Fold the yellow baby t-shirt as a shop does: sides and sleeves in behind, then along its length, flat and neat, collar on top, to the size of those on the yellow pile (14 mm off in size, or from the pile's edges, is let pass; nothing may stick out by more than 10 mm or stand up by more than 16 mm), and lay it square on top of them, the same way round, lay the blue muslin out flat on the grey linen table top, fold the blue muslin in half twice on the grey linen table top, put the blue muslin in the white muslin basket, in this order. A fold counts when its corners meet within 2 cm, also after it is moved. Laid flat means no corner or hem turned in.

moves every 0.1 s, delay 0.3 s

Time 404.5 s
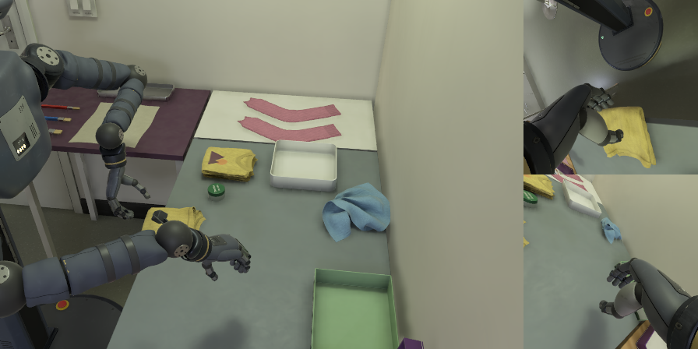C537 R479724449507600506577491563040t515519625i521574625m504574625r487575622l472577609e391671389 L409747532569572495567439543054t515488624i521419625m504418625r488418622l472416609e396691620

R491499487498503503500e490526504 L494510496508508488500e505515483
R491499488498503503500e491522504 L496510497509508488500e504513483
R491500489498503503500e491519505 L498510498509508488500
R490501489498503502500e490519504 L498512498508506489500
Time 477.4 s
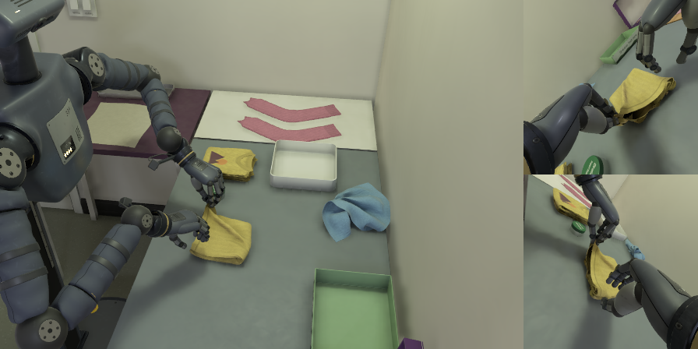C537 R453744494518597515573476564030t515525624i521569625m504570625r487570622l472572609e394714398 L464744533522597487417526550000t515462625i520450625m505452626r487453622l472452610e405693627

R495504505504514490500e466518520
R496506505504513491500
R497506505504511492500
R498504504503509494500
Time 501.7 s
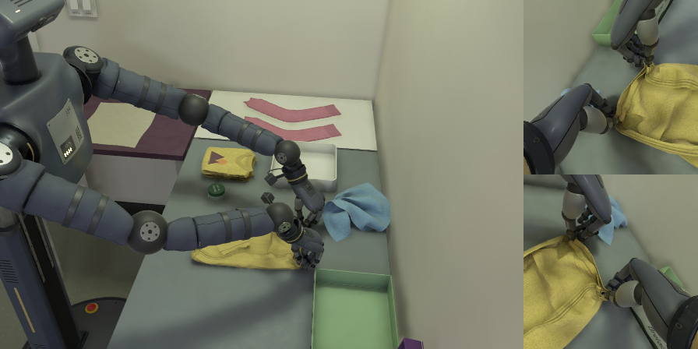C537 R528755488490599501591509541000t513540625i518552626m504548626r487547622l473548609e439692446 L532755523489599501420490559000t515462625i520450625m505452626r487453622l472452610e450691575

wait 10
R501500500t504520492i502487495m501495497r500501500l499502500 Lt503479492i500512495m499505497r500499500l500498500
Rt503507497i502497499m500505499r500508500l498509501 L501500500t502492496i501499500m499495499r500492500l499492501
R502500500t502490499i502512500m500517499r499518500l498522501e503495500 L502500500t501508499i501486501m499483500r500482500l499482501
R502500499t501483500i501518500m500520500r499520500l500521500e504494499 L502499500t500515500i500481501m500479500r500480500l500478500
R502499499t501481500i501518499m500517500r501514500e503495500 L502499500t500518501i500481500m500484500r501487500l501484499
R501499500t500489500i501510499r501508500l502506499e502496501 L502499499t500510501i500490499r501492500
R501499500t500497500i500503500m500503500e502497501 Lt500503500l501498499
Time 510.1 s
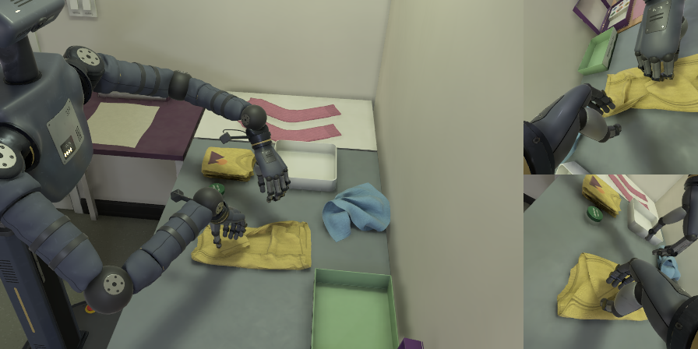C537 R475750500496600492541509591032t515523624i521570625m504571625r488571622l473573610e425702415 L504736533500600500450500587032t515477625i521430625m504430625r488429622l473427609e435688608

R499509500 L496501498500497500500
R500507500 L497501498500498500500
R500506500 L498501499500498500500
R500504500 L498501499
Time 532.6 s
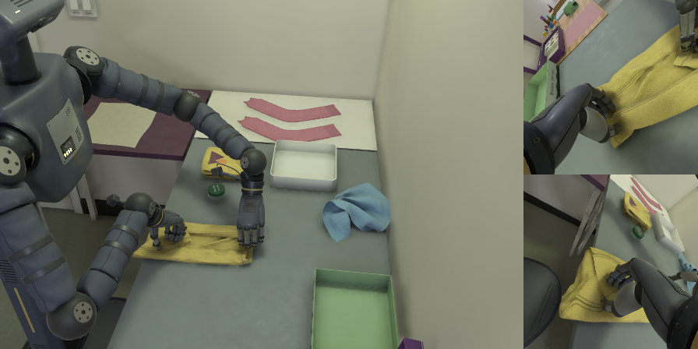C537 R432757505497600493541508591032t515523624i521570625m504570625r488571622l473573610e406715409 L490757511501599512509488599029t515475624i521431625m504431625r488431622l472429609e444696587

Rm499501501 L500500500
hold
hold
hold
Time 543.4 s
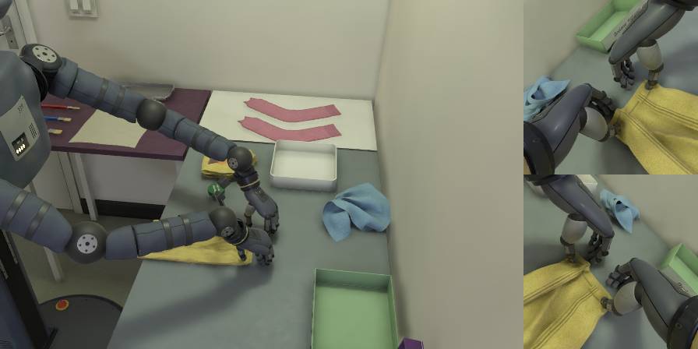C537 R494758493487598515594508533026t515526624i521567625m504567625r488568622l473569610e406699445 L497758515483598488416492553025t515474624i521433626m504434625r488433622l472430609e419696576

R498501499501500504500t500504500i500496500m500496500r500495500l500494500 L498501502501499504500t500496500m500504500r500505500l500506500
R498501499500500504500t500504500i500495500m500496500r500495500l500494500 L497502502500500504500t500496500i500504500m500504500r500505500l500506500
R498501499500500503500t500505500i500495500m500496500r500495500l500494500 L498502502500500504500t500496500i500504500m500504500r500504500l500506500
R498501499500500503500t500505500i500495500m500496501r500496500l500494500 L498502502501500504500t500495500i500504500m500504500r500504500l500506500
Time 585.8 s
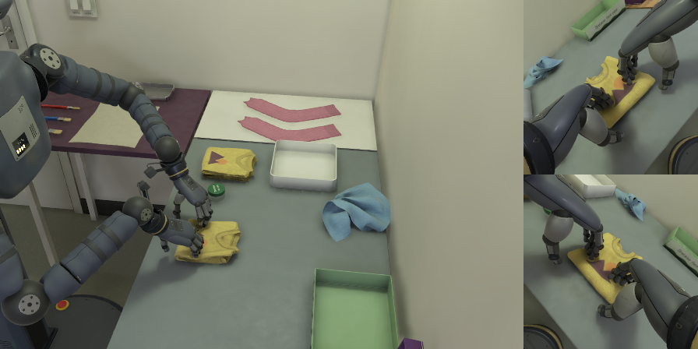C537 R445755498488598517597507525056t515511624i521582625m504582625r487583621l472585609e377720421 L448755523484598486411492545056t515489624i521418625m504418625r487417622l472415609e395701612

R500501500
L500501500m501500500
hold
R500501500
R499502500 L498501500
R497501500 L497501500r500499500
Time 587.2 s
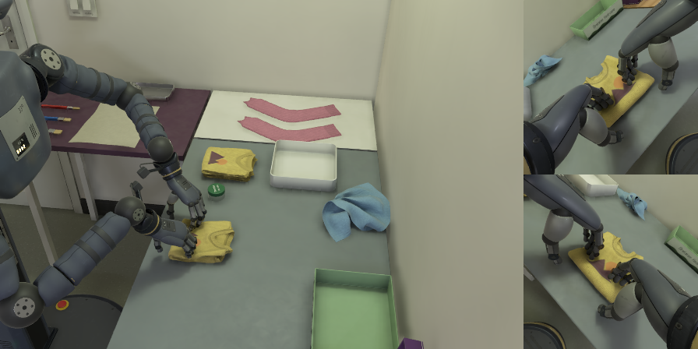C537 R439755498488598517597507525056t515511624i521582625m504582625r487583621l472585609e374721420 L442755524484598486411492545056t515489624i521418625m504417625r487417621l472415609e392702614

R484501502m499500500 L485500502
R485500502 L485500502
R485501502 L485500502
R485501502r499500501 L485500501
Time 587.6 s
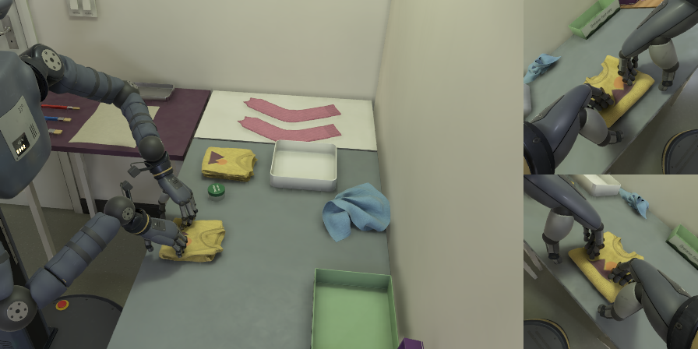C537 R433756499489598518597507525056t515511624i521582625m505582625r488583621l472585609e370723419 L435755525484598486411492545056t515489624i521418625m504417625r487417621l472415609e389702616

R485500501 L485500501
R485500501m500500501 L485500502m501501500
R485501502 L485500502
R485501502 L485500501
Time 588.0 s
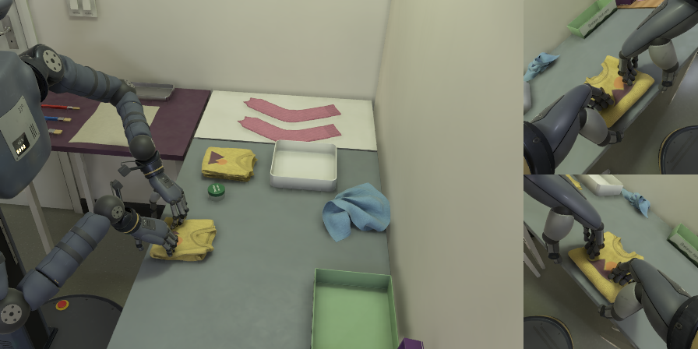C537 R426756500489598517597507525056t515511624i521582625m504583625r488583622l472585609e366724418 L429755525484598486411492545056t515489624i521418625m504417625r487417621l472415609e385702619

R485500501 L486500502
R486500501r500499499 L486500502
R488501501m501499500 L488500501
R490501501 L490500501m499500500
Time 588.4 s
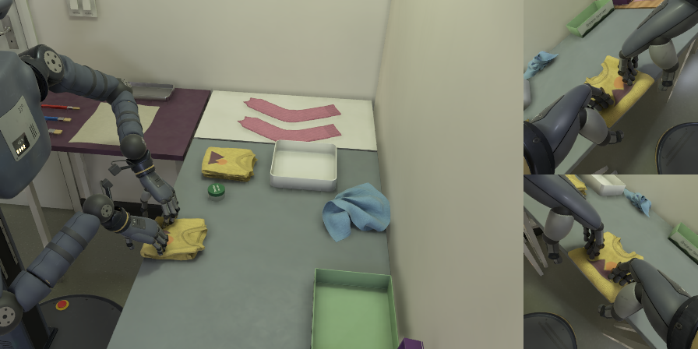C537 R419756500489598517597507525056t515511624i521582625m504583626r487583622l472585609e362725418 L422755526484598486411492545056t515489624i521418625m505418625r487417621l472415609e382702621

R492500501 L493500501
R495500501m500500499 L495500500
R498501501 L497501500
hold
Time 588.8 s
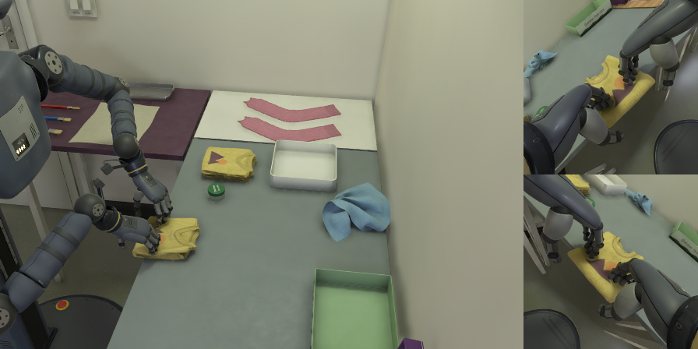C537 R414756501488598517597507525056t515511624i521582625m504582626r487582621l472585609e358726417 L417755527484598486411492545056t515489624i521418625m504418625r487417621l472415609e379702622

hold
R500500500 L500499500
R499497500r500501500 L499496500500501499500
R498493499499499500500 L499494500
R498491499499499499500 L498493500499500498500
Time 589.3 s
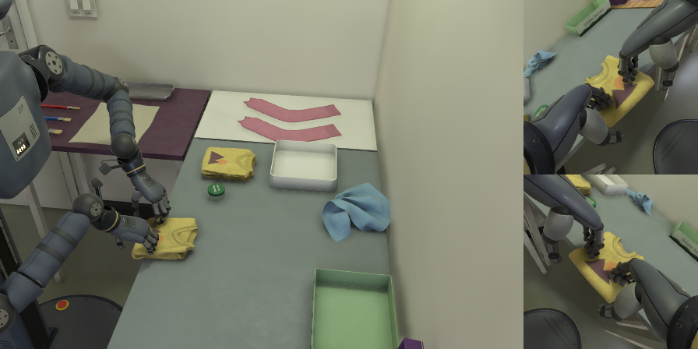C537 R413756501488598517597507525056t515511624i521582625m504582625r487582621l472585609e358726417 L416755527484598486411492545056t515489624i521418625m504418625r487417621l472415609e378702622

R498490500500500497500 L496492500498500496500
R496493500500501494500 L495495500498499494500
R494498501500501492500 L495498500498499491500
R494500501500501489500 L494500501498498489500
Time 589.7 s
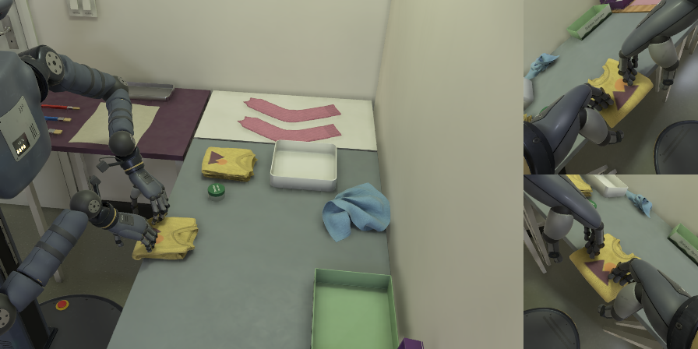C537 R413753501489598517597506525056t515511624i521582625m504582625r487583621l472585609e358726417 L416752527487598485411495545056t515489624i521418625m504418625r487417621l472415609e378701623

R494500501500502487500 L494500501497498488500
R493500501501502487500 L494500501497499487500
R493501501501501487500 L493501501497499487500
R494501501500501486500 L493502500496499487500
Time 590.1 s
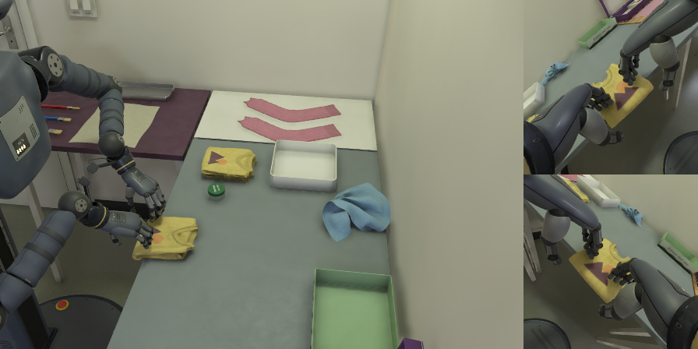C537 R411751501504599517597492524056t515511624i521582625m504582625r487583621l472585609e353727416 L414751527501598482410509543056t515489624i521418625m504418625r487417621l472415609e372702625

R493502500500501486500 L493503500496499486500
R493504500500501486500e480498495 L493504501497499486500
R493506501500500486500 L494505501497499487500
R494506501500500486500 L495505500497499487500e480505498
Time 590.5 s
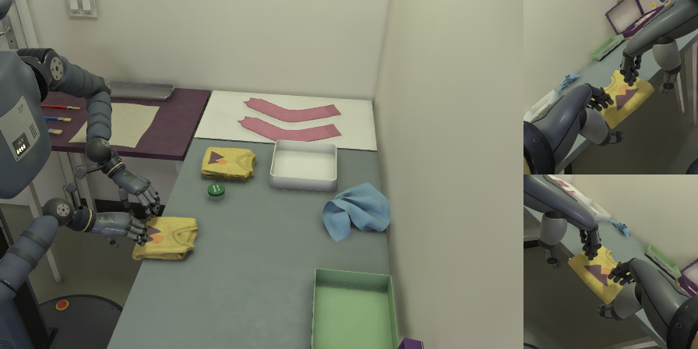C537 R409752501524595517594472521056t515511624i521582625m504582625r487583621l472585609e344727414 L412752527521595477414529541056t515489624i521418625m504418625r487417621l472415609e362703627

R495506501500501486500 L495506500497499486500e481506496
R496506501500501486500 L496506500497499486500
R497506501500500486500 L498506500497499486500
R498507500500500486500 L498506500497500486500
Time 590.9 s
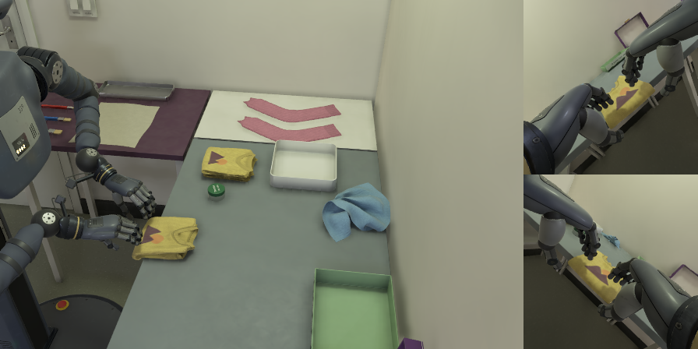C537 R407754502544588517586453521056t515511624i521582625m504582625r487583621l472585609e335727413 L410754527540588473421548538056t515489624i521418625m504418625r487417621l472415609e352705626

R499507500500500486500 L499507500497500486500
R499507500500500486500 L499507500497500486500
R499508500500500486500 L499508500497500487500
R499509501501500486500 L499509499497500487500
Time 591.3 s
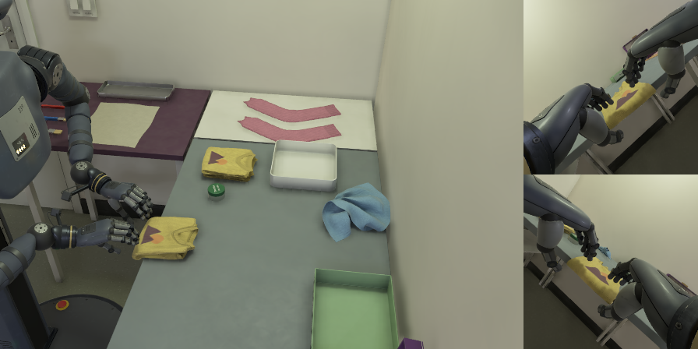C537 R406756502562577517574436521056t515511624i521582625m504582625r487583621l472585609e329727413 L409756527558576470433565535056t515489624i521418625m504418625r487417621l472415609e344708624

R501509501501500486500 L500509499497500486500
R507510500500500487500 L506510498497500487500
R513511500499500489500 L514511496498500489500
R519508499499500492500 L519508496499500492500
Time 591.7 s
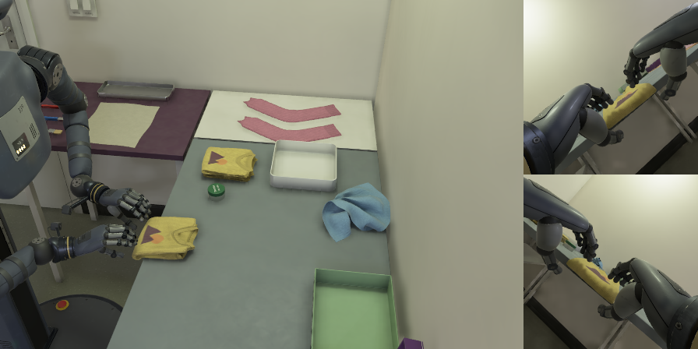C537 R406759502577562517558421520056t515511624i521582625m504582625r487583621l472585609e328727415 L409759527572561466448579531056t515489624i521418625m504418625r487417621l472415609e343712620

R521504499500500495500 L520503497500500496500
R518500498 L518500498
R514499498 L514499498500500500500
R510498499 L510498499
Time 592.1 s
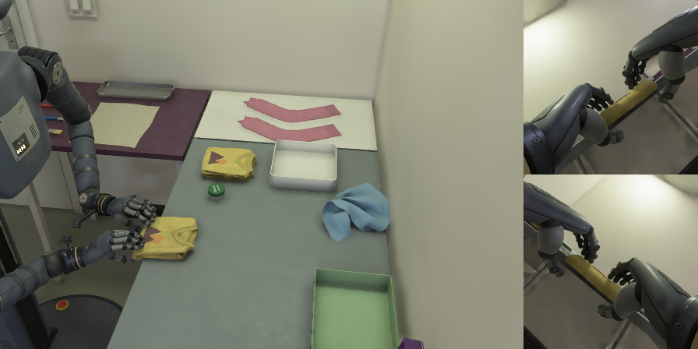C537 R413763502585549517546413521056t515511624i521582625m504582625r487583621l472585609e334729418 L416763525580548465460587529056t515489624i521418625m504418625r487417621l472415609e347717614

R507498499 L507498499
hold
L501500500
hold
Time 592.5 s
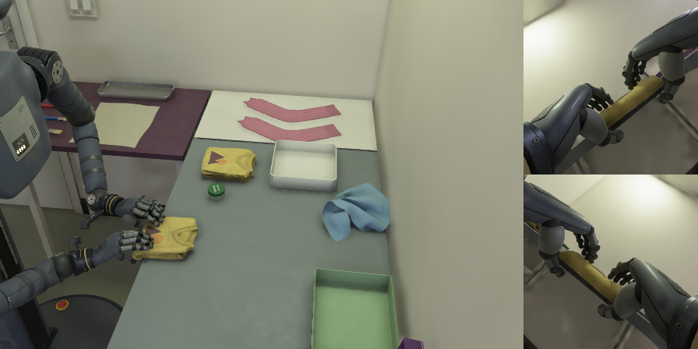C537 R419762502586548517545413520056t515511624i521582625m504582625r487583621l472585609e338730419 L421762525580548465461587529056t515489624i521418625m504418625r487417621l472415609e350718613

R500500500
Rt500504500i500496500m500496500r500496500l500495500 Lt500496500i500504500m500504500r500504500l500504500
R500498500t500505500i500495500r500495500 L499498501t500495500i500505500m500505500r500505500
R499496500t500505500i500495500m500496500r500495500l500495500 L498496501t500495500i500505500m500505500r500505500l500504500
R498495499499501500500t500504500i500495500m500496500r500495500l500495500 L498495501t500496500i500505500m500505500r500505500l500504500
R498495499t500504500i500495500m500496500r500495500l500494500 L499495501t500496500i500505500m500505500r500505500l500504500
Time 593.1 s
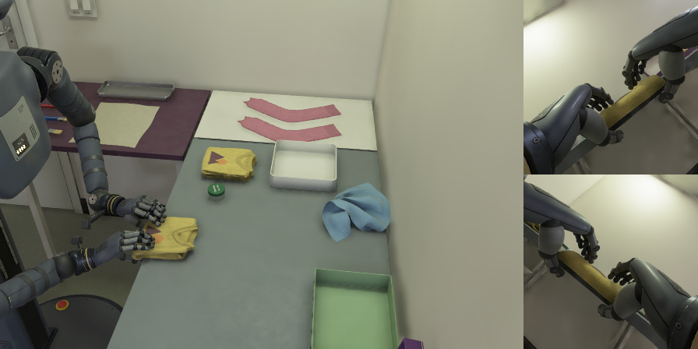C537 R419762501586548517545413520054t515512624i521581625m504582625r487582621l472584609e338730419 L422762525580548465461587529054t515488624i521419625m504419625r487418621l472416609e350718613

R498495499500500500500t500504500i500495500m500496500r500495500l500495500 L499495501t500496500i500505500m500505500r500505500l500504500
R499496499t500504500i500496500m500496500r500495500l500494500 L499496501t500496500i500504500m500505500r500505500l500504500
R499497499t500504500i500496500m500496500r500496500l500495500 L499497501t500496500i500504500m500505500r500505500l500504500
R498498500t500504500i500496500m500496500r500496500l501495500 L499498501t500496500i500504500m500505500r500505500l500505500
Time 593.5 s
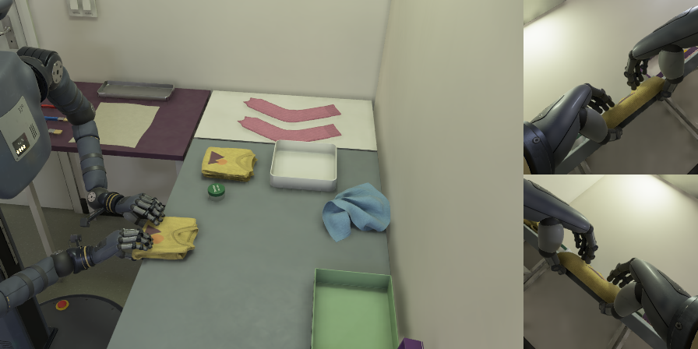C537 R419760501586549516545413521042t515518624i521574625m504576625r487576621l472576609e337730418 L421760525580548465461587529042t515482624i521426625m504426625r487425622l472422609e350717614

R498499500t500504500i500496500m500496500r500496500l501495500 L499498501t500496500i500504500m500505500r500505500l500505500
R499499499t500504500i500496500m500496500r500496500l500495500 L499499501t500495500i500504500m500505500r500505500l500505500
R499499499t500505500i500496500m500496500r500496500l500495500 L499500501t500495500i500504500m500505500r500505500l500505500
R498500500t500505500i500496500m500496500r500496500l500495500 Lt500495500i500504500m500505500r500505500l500505500
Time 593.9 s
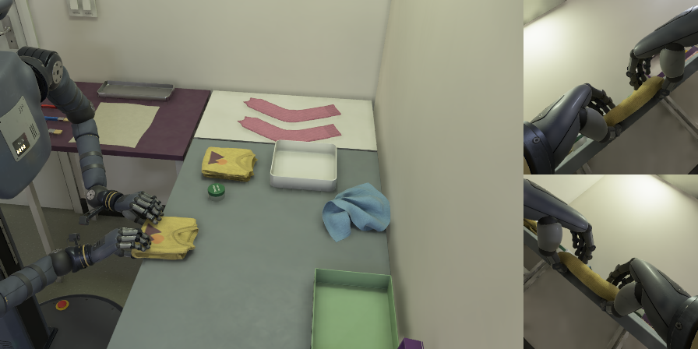C537 R418759501586549516545413521033t515522624i521569625m504571625r487570621l472570609e337729418 L421759526580548465460587529031t515478624i521431625m504432625r487431622l472427609e349717615

R498501500t500505500i500496500m500496500r500496500l500495500 L498501501t500495500i500504500m500505500r500505500l500506500
R498502499t500505500i500496500m500496500r500496500l500495500 Lt500495500i500504500m500505500r500505500l500506500
R499502499t499505500i500495500m500496500r500496500l500495500 L499502501t500495500i500505500m500505500r500505500l500506500
R499502499t499505500i500495500m500496500r500496500l500495500 L499502501t500495500i500505500m500506500r500505500l500506500
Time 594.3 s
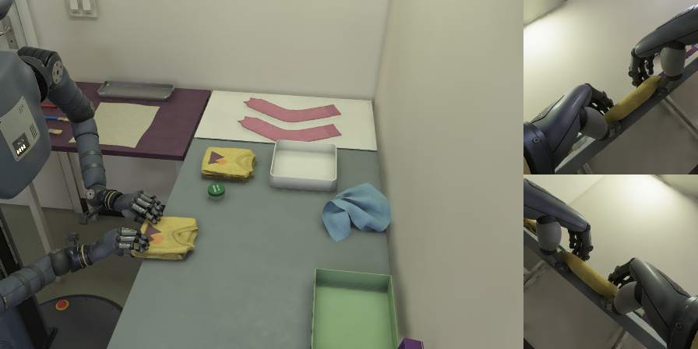C537 R417759501586549516545413521022t515528624i521564625m504566625r487565621l472563609e336729417 L420759526580548465461587529020t515472625i521436625m504438625r487438622l472434609e349716615

R499501500t500505500i500495500m500496501r500495500l500495500 Lt500495500i500505500m500506500r500505500l501506500
R499501500t500506500i500494500m500496501r500495500l500495500 L499501500t500494500i500506500m500506500r500505500l501506500
Rt500506500i500494500m500495500r500495500l500495500 Lt500493500i500506500m500507499r500506500l500506500
Rt500507499i500492499m500494499r500495500l501495500 Lt500492499i500507499m501508498r500506500l500506500
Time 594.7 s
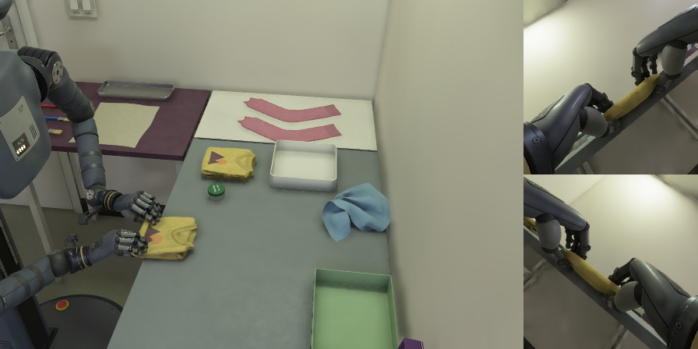C537 R417759500586549516545413521012t515533625i521559626m504561625r487560621l472557609e336729417 L420759526580548465461587529010t515467625i521441626m504444626r487444622l472441609e349716616

Rt500508499i500491498m500493499r500495500 Lt500496499i500509499m501504498
R500500500t500505499i499495498m500493499r500495500 Lt500492498i500506498m501505497r500503499
Rm500493499r500494500 Lt501487496i499507497m500507496
Rm500492498 Lt501481494i499509496m500508496
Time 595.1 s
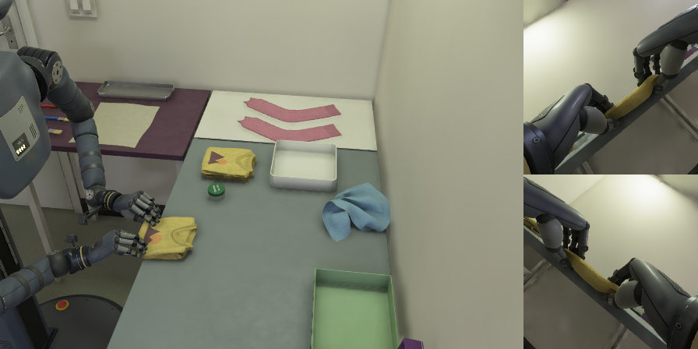C537 R417760500586548516545413521006t515536626i522557627m504557626r487554622l472551609e336729417 L420759526580548465461587529005t515465626i521443627m503446628r487450622l472449610e349716615

Rt500510497i500493498m500496498 Lt502478493i499512496m501509496
Rt501516495i500490497m500496497 Lt502479493
Rt501522493i499488496m500494496
Ri498488496
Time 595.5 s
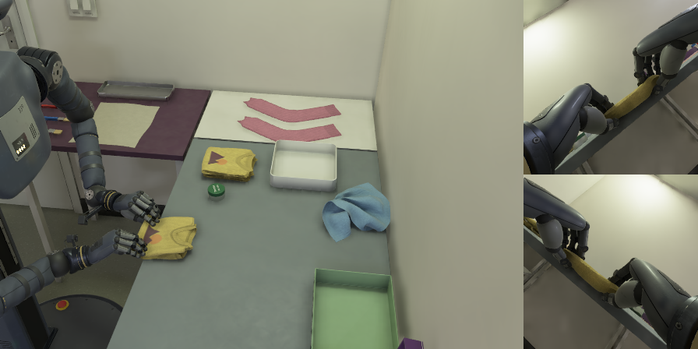C537 R417759500586548516545413521005t515534626i521556626m504554627r487549623l473549609e336729417 L420759526580548465461587529004t515464625i522444626m503446627r487452622l472451610e349716615

hold
hold
Ri500487495
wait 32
R500500499 L500500500
R500498499500500501500 L500498500501500501500
R501497500500500502500 L500497500501500502500
R501495500500500502500 L500495500500500502500
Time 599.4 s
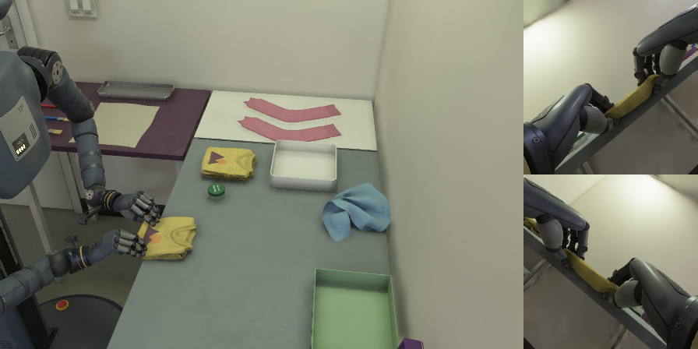C537 R417759500586548516545413521004t515536626i522556627m503555627r487549623l473549609e336729417 L420759526580548465461587529003t515464626i522444627m504446628r487452622l472451610e349716615

R500493500501500502500i498488496 L501494500500500503500
R501492500501500503500 L501493500501500503500
R501492499500500503500 L501491501501500503500
R501491499500500503500t502520493 L501490500501499504500
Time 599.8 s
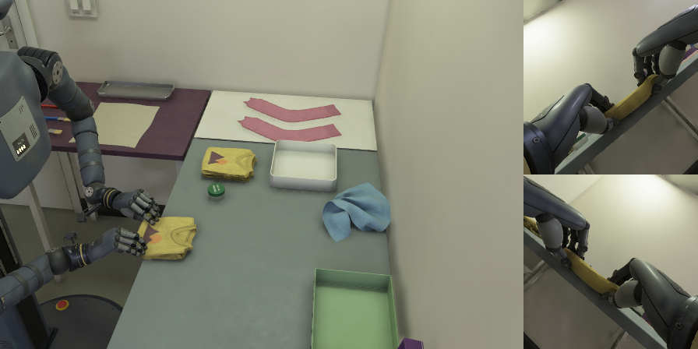C537 R417758500585551517547414520004t515537626i522555627m503555627r487549623l473549609e336729416 L420757526579550465459586530003t515463625i522445627m504446628r487452622l472451610e349715617

R502490500501500504500 L502490500500499505500
R502489500501500505500 L502489500500500505500
R502489499501500506500 L502489500501500505500
R503489499501500506500 L502489500501500506500
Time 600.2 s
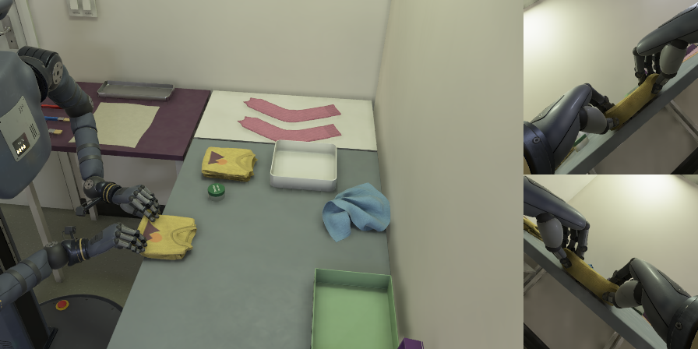C537 R417754500582555517551417520004t515537626i522555627m503555627r487548623l473549609e334728415 L420754526576555466453583530003t515464625i522445627m504446628r487452622l472451610e348714619

R503488499501500506500 L503488500501500506500
R503488500501500506500 L503488500501500506500
R504489500501500507500 L503489500500500507500
R504489499500500507500 L504490499500500507500
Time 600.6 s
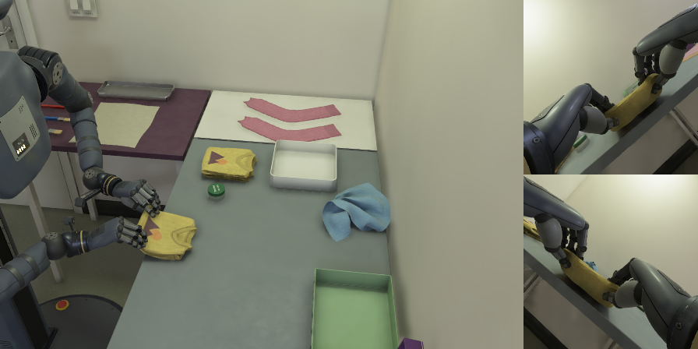C537 R418749500577562518559421519004t515537626i522555627m503555627r487548622l473549609e333727414 L421749526571562467446578531003t515464626i522445627m504446628r487452622l472451610e347711621

R504489499500500506500 L505490499501500506500
R504490499501500506500 L505490499501500506500
R505490499501501507500 L505489500501500507500
R505490499501501507500 L504490500501500507500
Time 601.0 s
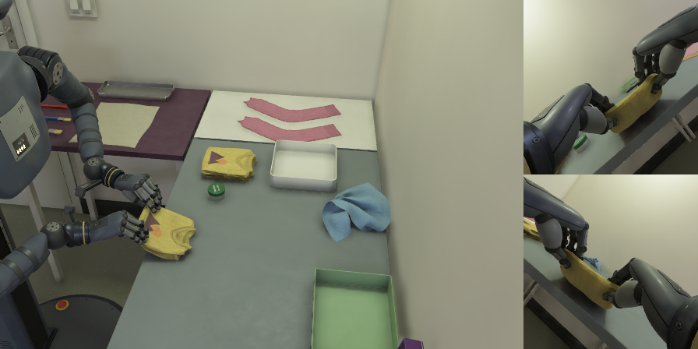C537 R419745500570569518567428518004t515537626i522555627m503555627r487548622l473549609e333727414 L422745526564569467438572532003t515464626i522445627m504446628r487452622l472451610e348709623

R504490500501500507500 L505490500501500507500
R504490499501500507500 L505490499501500507500
R505490499501500507500 L505490499500499507500
R505490499501500507500 L504490499500500507500
